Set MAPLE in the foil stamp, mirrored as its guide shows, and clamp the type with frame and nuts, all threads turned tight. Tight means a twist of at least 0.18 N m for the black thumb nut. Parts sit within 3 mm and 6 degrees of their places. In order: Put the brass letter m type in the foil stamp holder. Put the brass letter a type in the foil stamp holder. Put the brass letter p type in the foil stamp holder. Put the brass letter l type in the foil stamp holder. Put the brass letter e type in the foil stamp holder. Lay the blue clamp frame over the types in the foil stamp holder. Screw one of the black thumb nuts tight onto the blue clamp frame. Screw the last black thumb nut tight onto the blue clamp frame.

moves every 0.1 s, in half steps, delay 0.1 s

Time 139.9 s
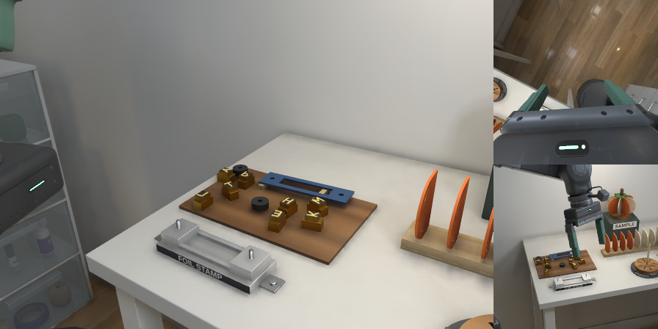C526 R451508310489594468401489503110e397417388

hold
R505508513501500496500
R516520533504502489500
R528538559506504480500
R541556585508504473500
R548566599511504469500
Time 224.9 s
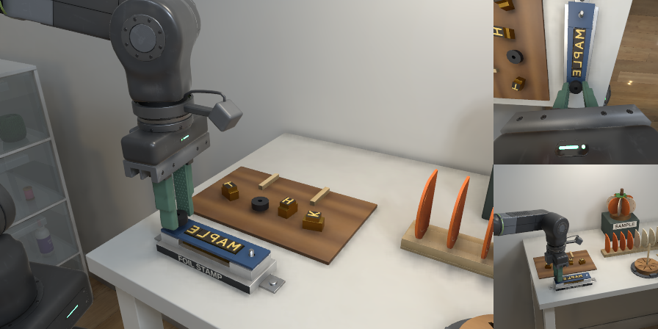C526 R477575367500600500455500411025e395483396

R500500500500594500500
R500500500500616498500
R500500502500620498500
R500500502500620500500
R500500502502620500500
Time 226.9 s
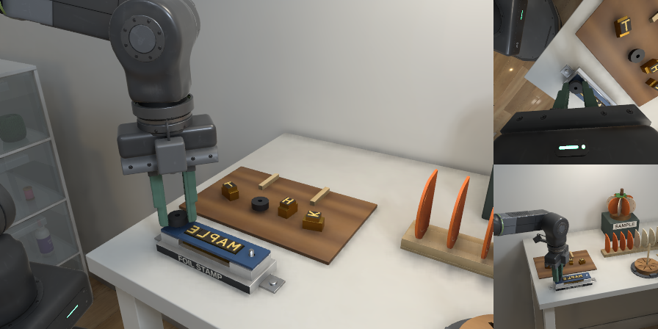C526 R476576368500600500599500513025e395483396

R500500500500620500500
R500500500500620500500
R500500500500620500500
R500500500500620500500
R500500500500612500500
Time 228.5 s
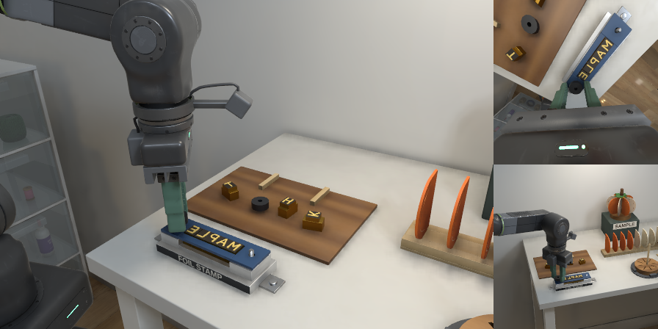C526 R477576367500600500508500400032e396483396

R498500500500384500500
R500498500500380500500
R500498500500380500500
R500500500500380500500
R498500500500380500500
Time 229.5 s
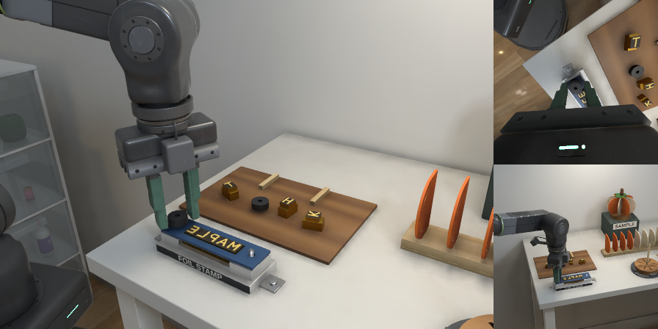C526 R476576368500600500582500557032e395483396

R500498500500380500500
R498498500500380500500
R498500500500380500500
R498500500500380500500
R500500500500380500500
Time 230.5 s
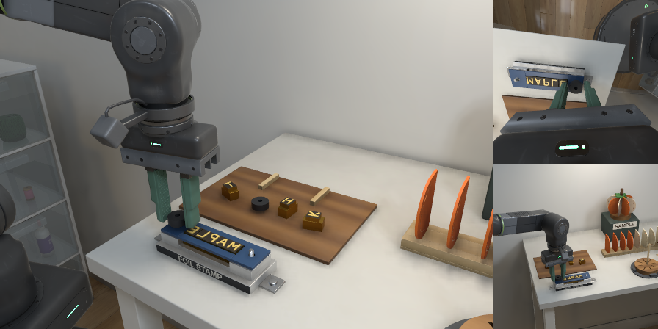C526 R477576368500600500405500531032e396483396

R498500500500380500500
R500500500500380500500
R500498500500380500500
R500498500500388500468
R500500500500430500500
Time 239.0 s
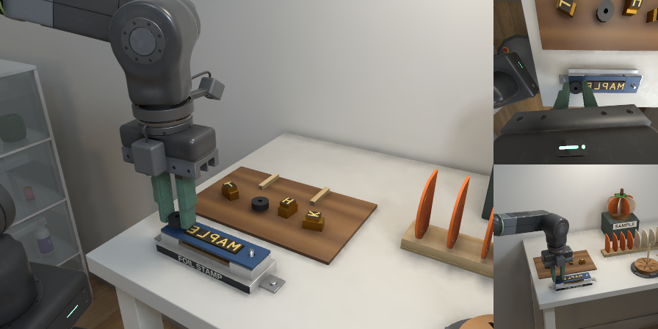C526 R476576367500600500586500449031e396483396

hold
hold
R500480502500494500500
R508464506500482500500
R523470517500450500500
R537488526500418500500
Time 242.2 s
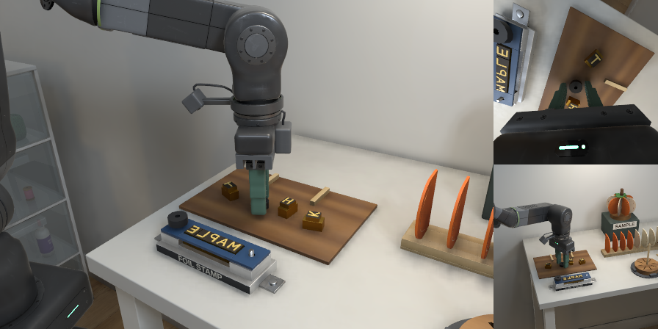C526 R503582386500600500513500599035e418489399

R498498500500500500465
hold
R498498500
hold
hold
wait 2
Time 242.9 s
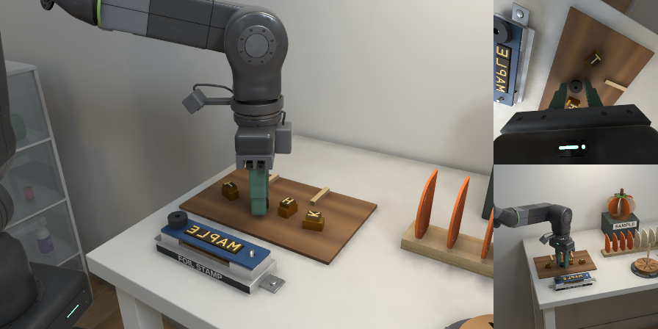C526 R503582386500600500513500599035e418489399

hold
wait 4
R498476500
R498454499500498500500
R498442490500480500500
R497444480500458500500
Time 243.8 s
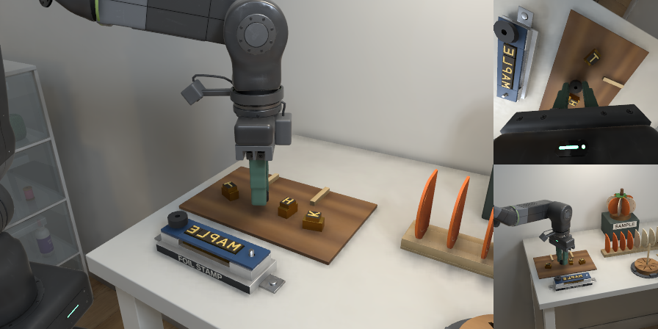C526 R503577386500600500512500599025e417488399

R495464468500428500500
R494488458500404500500
R495500452500392500500
R495500452500390500500
R493498454500390500500
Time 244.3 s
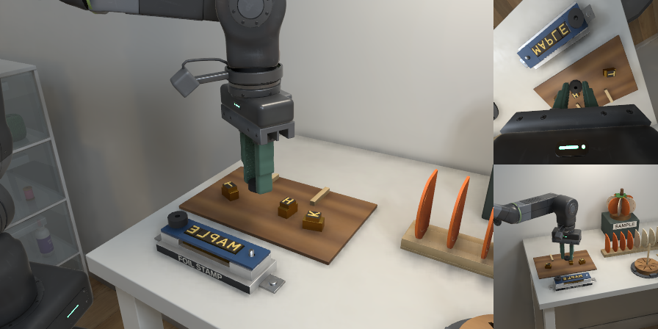C526 R503570377500600500446500584025e415488397

R493498452500390500500
R493500452498390499500
R493500452498390499500
R493498454500390500500
R495498454500390500500
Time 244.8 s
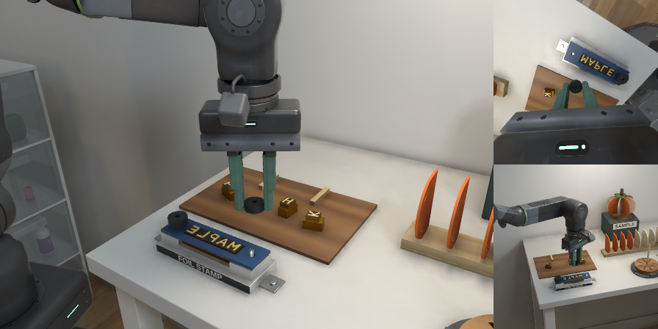C526 R501570364500600500400500499025e416488393

R495498452500390500500
R493500454500394500500
R494508465500414500500
R496512476498440499500
R497512488498470499500
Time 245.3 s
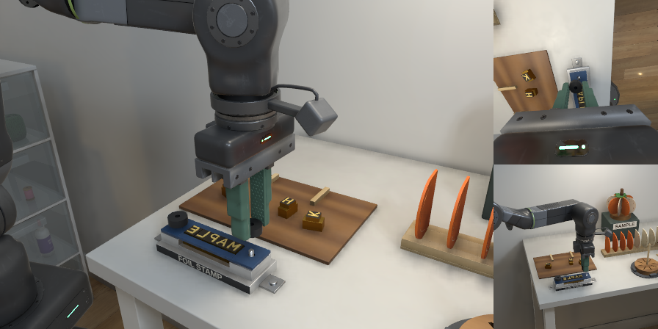C526 R500571352500600500442500418025e418489389

R497508497500490500500
hold
hold
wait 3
R498504500
R498508500
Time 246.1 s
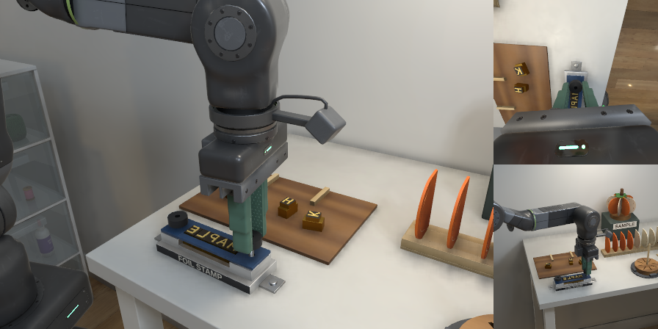C526 R500573350500600500454500411025e419489389

R500510500
R500508502500506498500
R499504502500546498500
R500500500500588500500
R500500500500608500500
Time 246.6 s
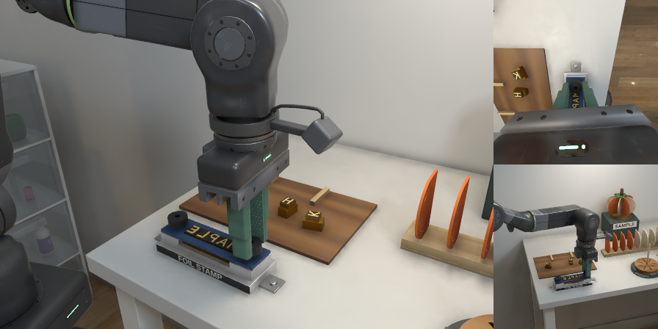C526 R500575351500600500442500418025e419490389

R500500500500612500500
R500500500500614500500
R500500500500614500500
R498500500500614500500
R498500500500614500500
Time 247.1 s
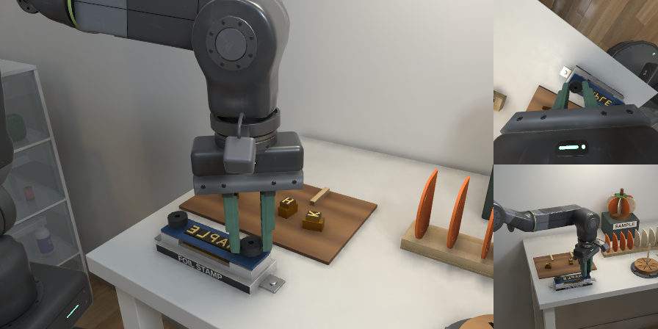C526 R500575351500600500400500507025e420490388

R498500500500614500500
R498500500500614500500
R498500500500614500500
R498500500500614500500
R498500500500614500500
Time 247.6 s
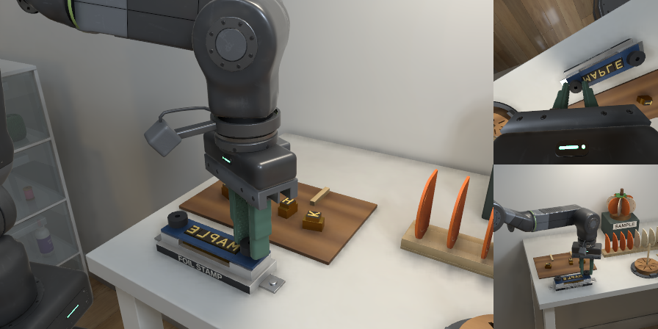C526 R500575351500600500456500590025e420490388

R498500500500614500500
R498500500500612500500
R498500500500612500500
R498500500500614500500
R498500500500614500500
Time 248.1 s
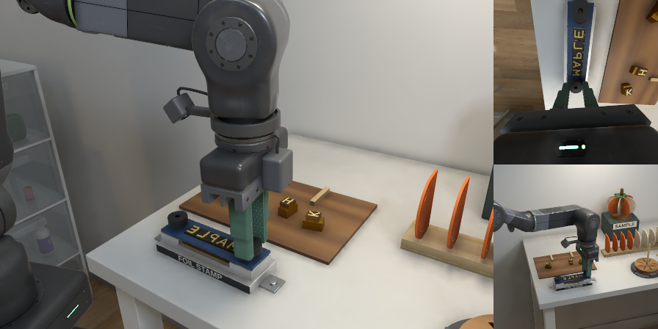C526 R500575350500600500555500583025e420490388

R498500500500614500500
R498500500500614500500
R498500500500614500500
R498500500500614500500
R499500502500614500500
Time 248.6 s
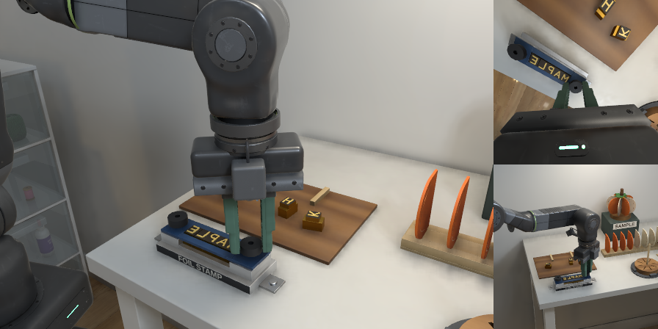C526 R500575350500600500600500493025e420490388

R499500502500614500500
R499500502500612500500
R498500500500612500500
R498500500500614500500
R498500500500606500500
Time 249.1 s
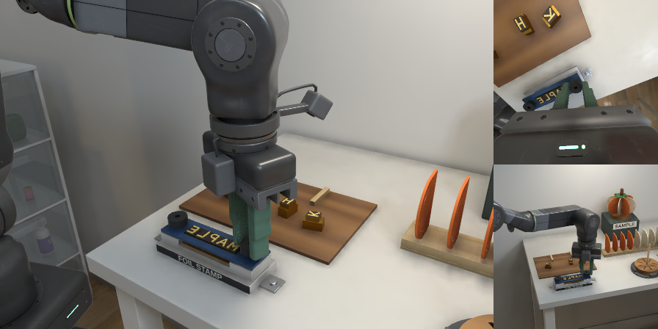C526 R500575350500600500545500410025e420490388

R500500500500568500500
hold
hold
hold
R500500500500500500510
R500500500500500500507
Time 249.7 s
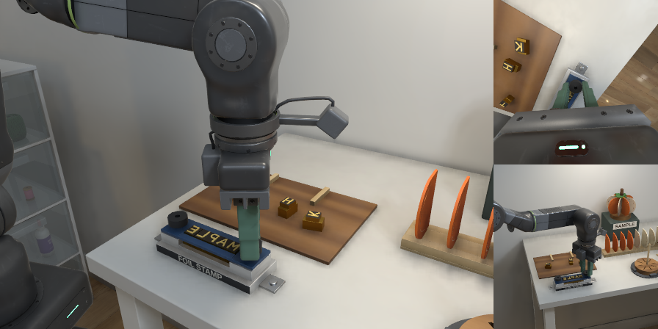C526 R500575350500600500495500400025e420490388

hold
hold
hold
hold
R498498500500474500500
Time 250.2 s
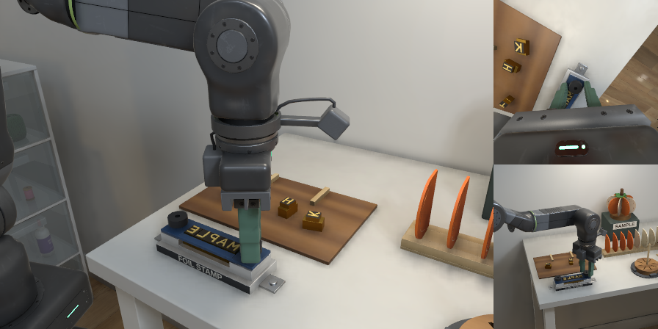C526 R500575350500600500495500400032e420490388

R498498500500426500500
R499498502500392500500
R499498502500382500500
R498498500500380500500
R498498500502380500500
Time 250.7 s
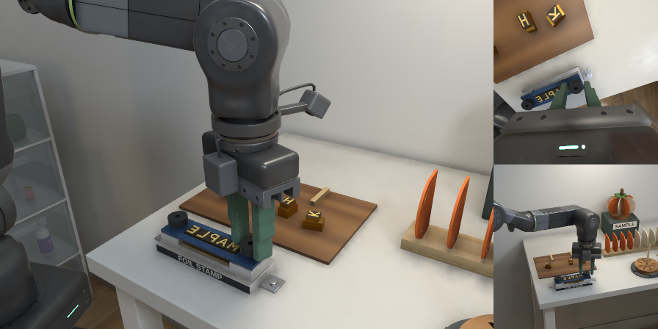C526 R500575351500600500567500426032e420490388

R498498500502380500500
R498498500500380500500
R498500500500380498500
R498500500500380500500
R498498500500380500500
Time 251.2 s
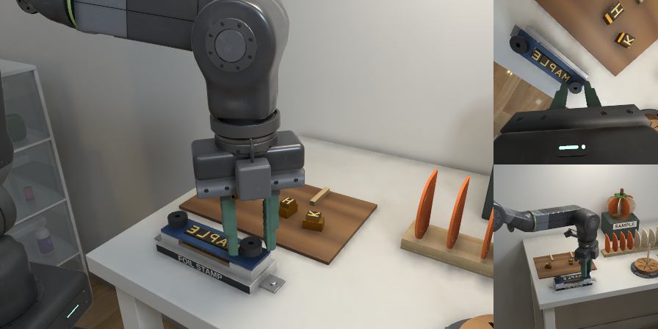C526 R500575351500600500596499527032e420490388

R498498500500378500500
R498498500500380500500
R498498500500380500500
R498498500500380500500
R498498500500380498500
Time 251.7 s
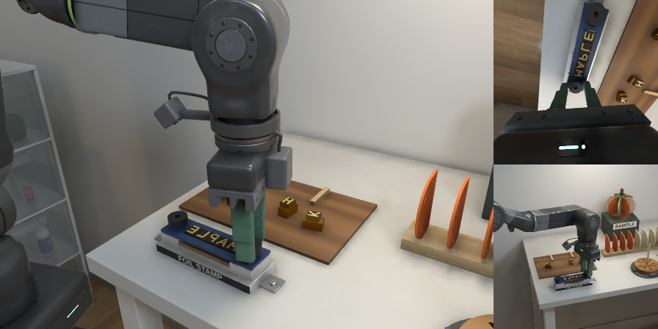C526 R500575350500600500519500598032e420490388

R498498500500380498500
R498498500498380500500
R498498500498380500500
R498498500500380500500
R498498500500380500500
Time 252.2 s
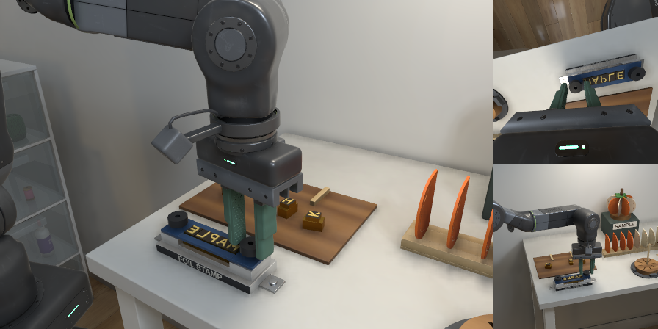C526 R500575350500600500420500561032e420490388

R500500500500380500500
R500500502500380500500
R498498500500380500500
R498498500500380498500
R498498500500380498500
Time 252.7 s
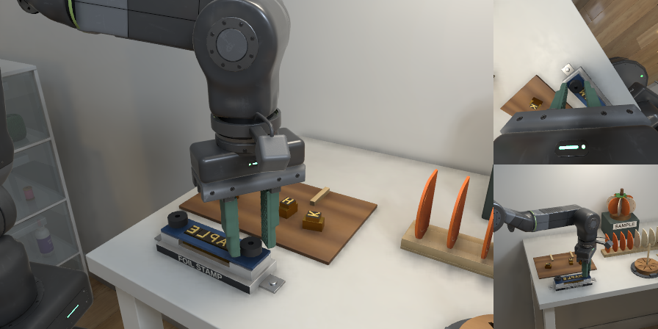C526 R500575350500600500410500456032e420490388

R498498500500406500468
R498498500500452500500
hold
hold
hold
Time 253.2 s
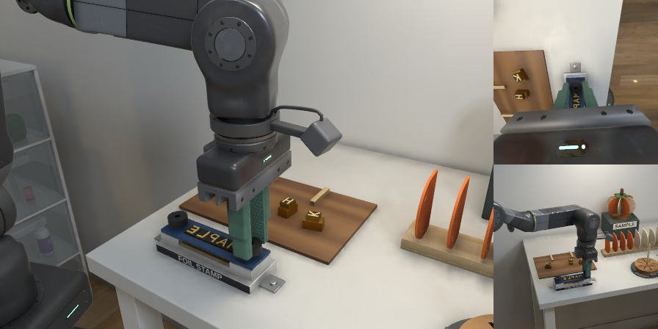C526 R500575350500600500446500416024e420490388

hold
R498498500500526500500
R498498500500574500500
R498498500500608500500
R498498500500618500500
R498498500500620500500
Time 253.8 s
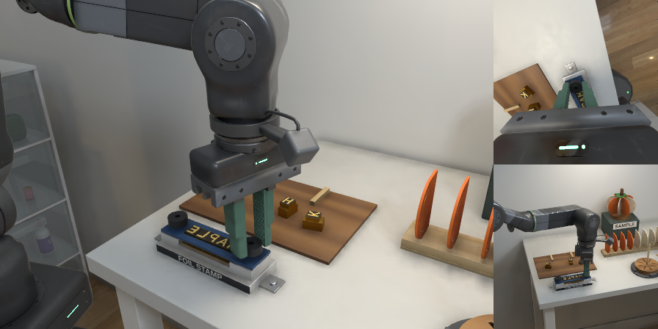C526 R500575350500600500414500449024e419490388

R498498500500620500500
R498498500500620500500
R498498500500620500500
R498498500500620500500
R498498500502620500500
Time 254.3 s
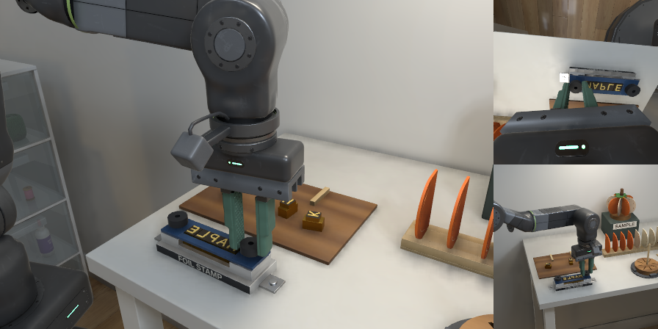C526 R500575350500600500416500554024e419490388

R498498500502620500500
R498500500500622500500
R498500500500622500500
R498500500500620500500
R498500500500620500500
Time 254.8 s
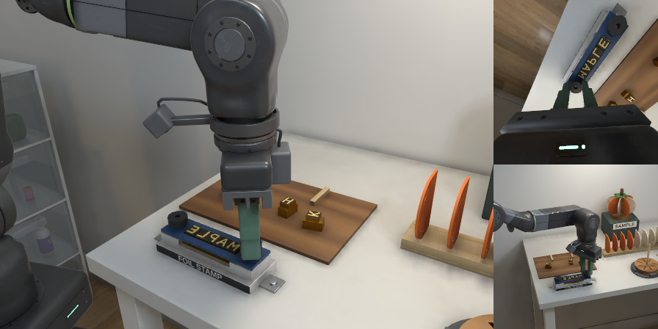C526 R500575350500600500511500599024e419490388

R498500500500620500500
R498500500502620500500
R498500500502620500500
R498500500500620500500
R498500500500620500500
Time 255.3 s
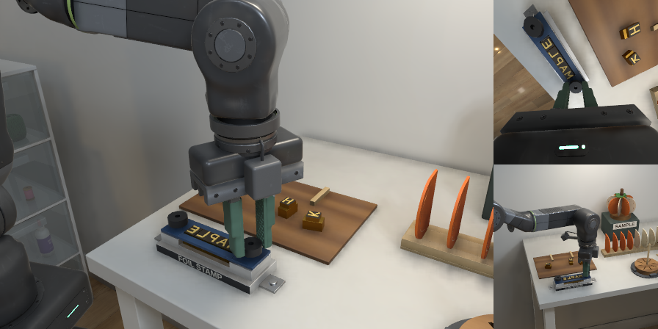C526 R500575351500600500594500535024e420490388

R498500500500620500500
R498500500500622500500
R498500500500622500500
R498500500500620500500
R498500500500620500500
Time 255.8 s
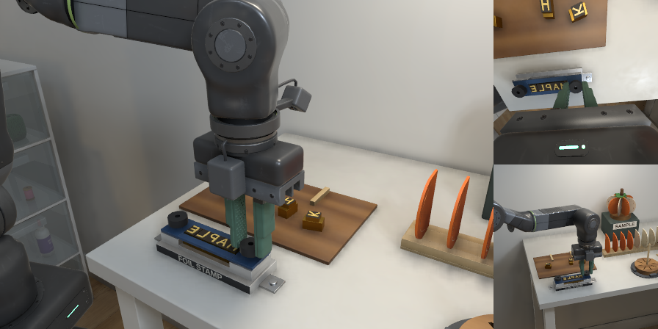C526 R500575350500600500573500432024e420490388

R498500500500620500500
R498500500500594500500
R498500500500546500500
R498500500500512500500
hold
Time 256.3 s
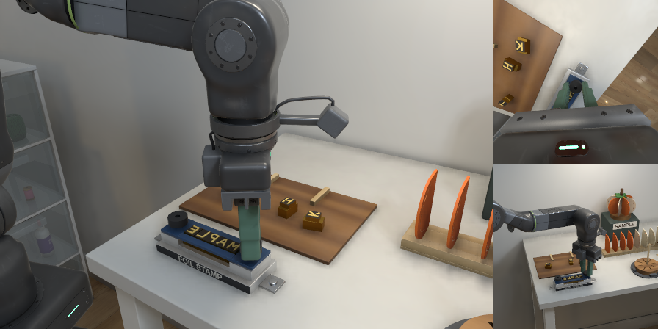C526 R500575350500600500496500400024e420490388

hold
R498500500500500500510
R498500500500500500508
hold
hold
R498498500500474500500
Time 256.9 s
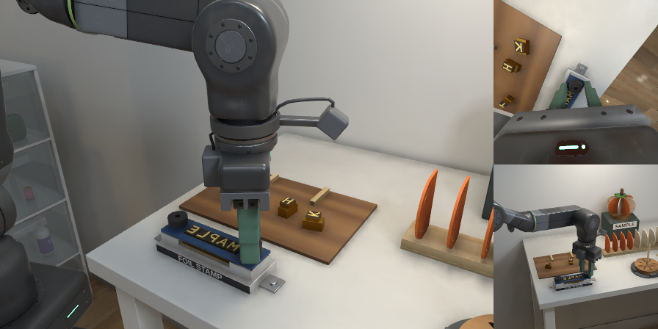C526 R500575350500600500495500400034e420490388

R498498500500426500500
R498498500500392500500
R498498500500382500500
R498498500500380500500
R498498500500380500500
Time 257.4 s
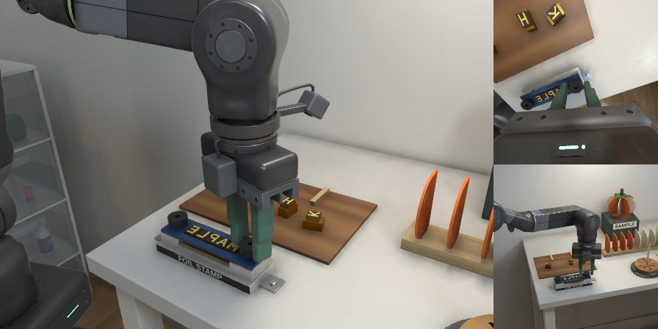C526 R500575350500600500567500426032e420490388

R498498500500380500500
R498498500500380500500
R499498502500380500500
R500498502500380500500
R500500500500380500500
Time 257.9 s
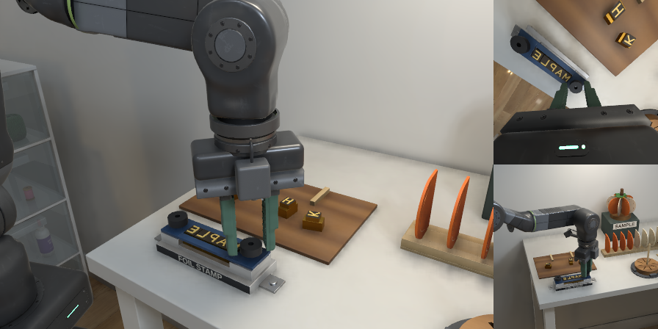C526 R500575351500600500596500527032e420490388

R498500500500380500500
R498498500500380500500
R498498500500380500500
R498500500500380500500
R498500500500380500500
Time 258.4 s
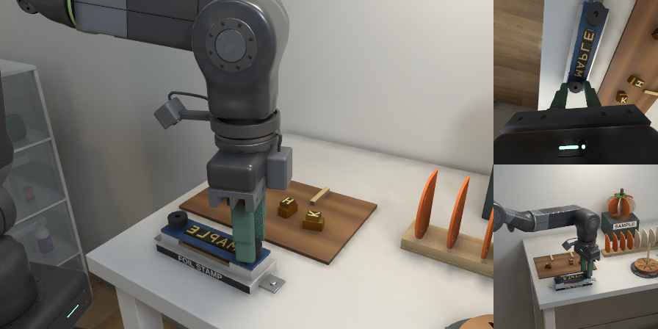C526 R500575350500600500519500598032e420490388

R498498500500380500500
R498498500500380500500
R498498500500380500500
R498498500500380498500
R498498500500378498500
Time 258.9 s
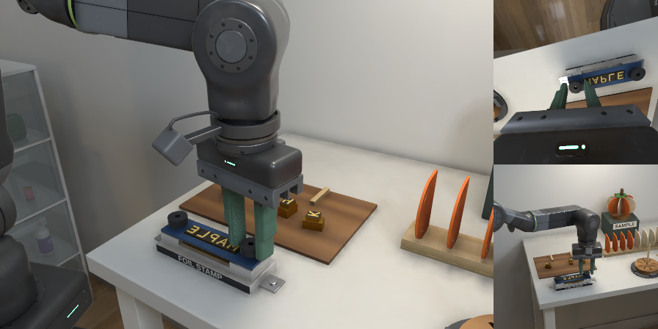C526 R500575350500600500421500561032e420490388

R498498500500378500500
R498498500498380500500
R500500500500380500500
R498498500500380500500
R498500500500380498500
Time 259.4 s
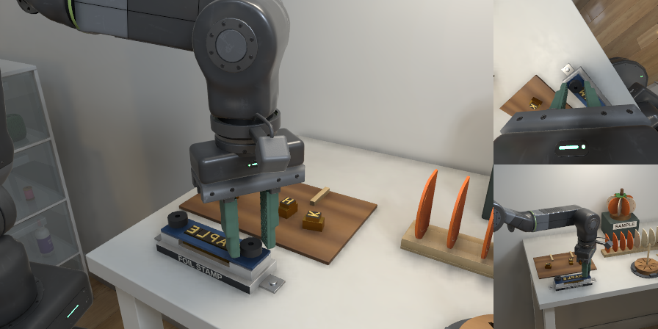C526 R500575350500600500410500456032e420490388

R498498500500406498468
R498498500500454500500
R498498500500488500500
hold
hold
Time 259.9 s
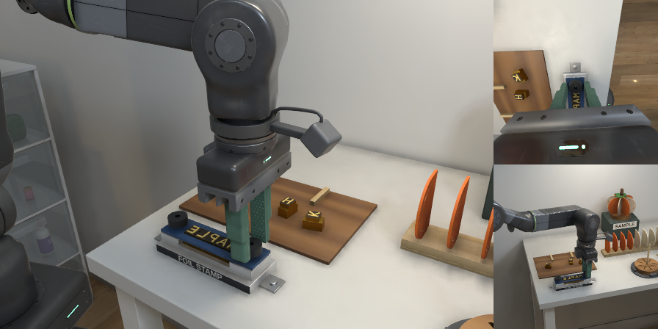C526 R500575350500600500446500416028e420490388

hold
R498498500500526500500
R498500500500574500500
R498500500500608500500
R498500500500618500500
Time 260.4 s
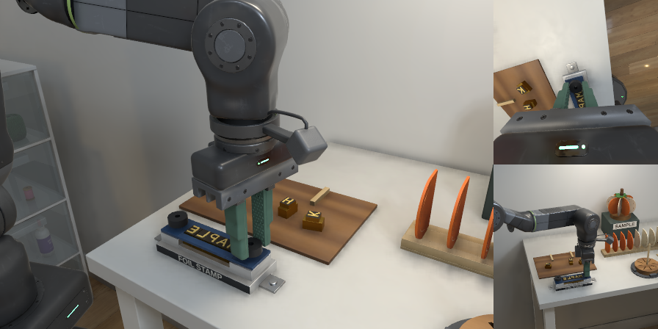C526 R500575350500600500420500440024e420490388

R498500500500620500500
R498500500500620500500
R498500500500620500500
R498500500500620500500
R498500500500620500500
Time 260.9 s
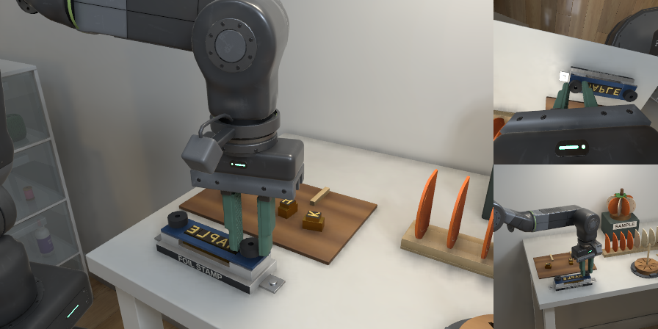C526 R500575350500600500410500544024e420490388

R498500500500620500500
R498500500500622500500
R498500500500622500500
R498500500500620500500
R498500500500620500500
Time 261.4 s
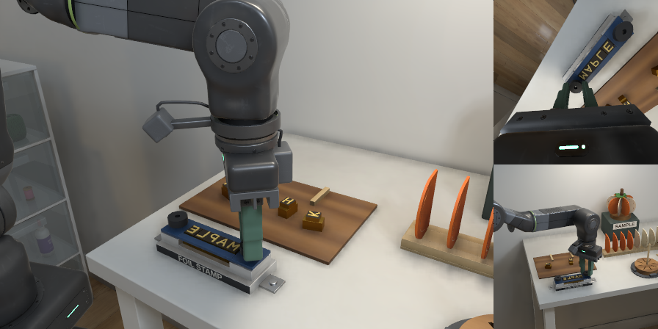C526 R500575350500600500500500600024e420490388

R498500500500620500500
R498500500500620500500
R498500500500620500500
R498500500500620500500
R498500500500620500500
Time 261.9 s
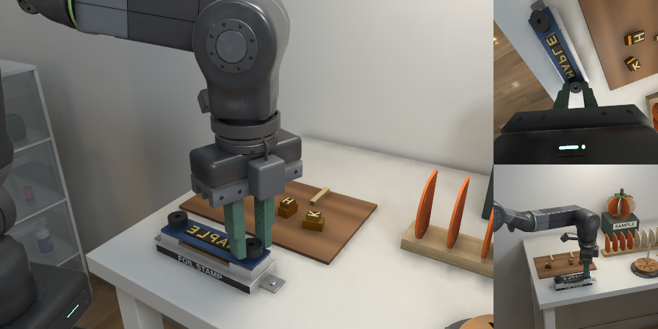C526 R500575350500600500589500545024e420490388

R498500500500620500500
R498500500500622500500
R498500500500622500500
R498500500500620500500
R498500500500620500500
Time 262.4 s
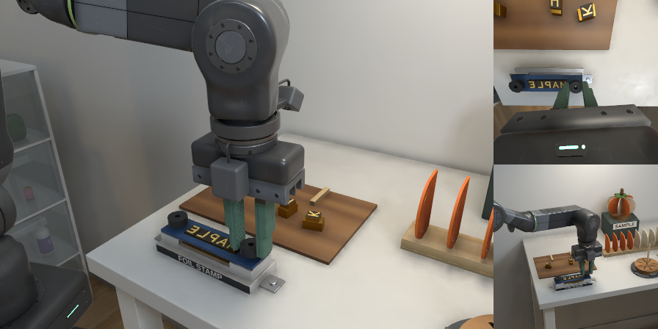C526 R500575350500600500580500440024e420490388

R498500500500620500500
R498500500500620500500
R498500500500594500500
R498500500500546500500
R498500500500512500500
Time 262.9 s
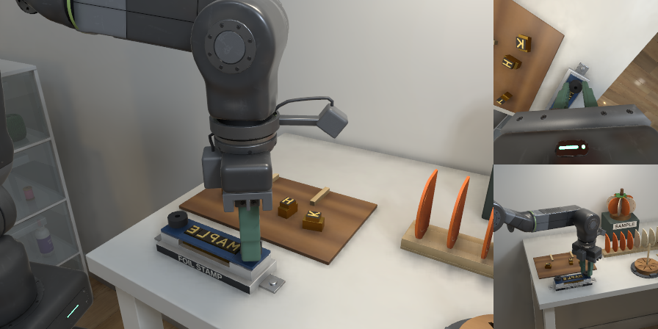C526 R500575350500600500497500400024e420490388

hold
hold
R498500500500500500510
R498500500500500500507
hold
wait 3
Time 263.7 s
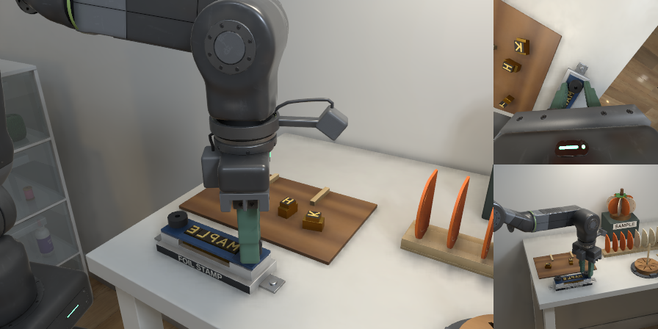C526 R500575350500600500495500400031e420490388

R498498500500474500500
R498498500500426500500
R500498500500392500500
R500498500500382500500
R498498500500380500500
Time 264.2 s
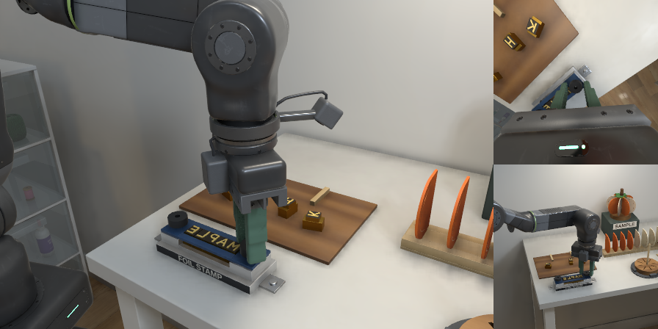C526 R500575350500600500540500408031e420490388

R499498502500380500500
R499498502500380500500
R498500500500380500500
R498500500500380500500
R498498500500380500500
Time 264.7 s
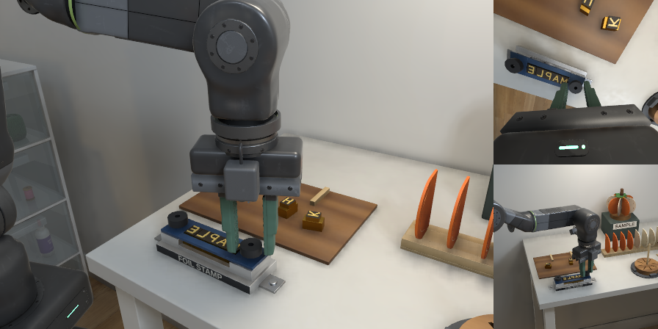C526 R500575351500600500600500494031e420490388

R498498500500380500500
R498498500500380500500
R498500500500380500500
R498498500500380500500
R498498500500380500500
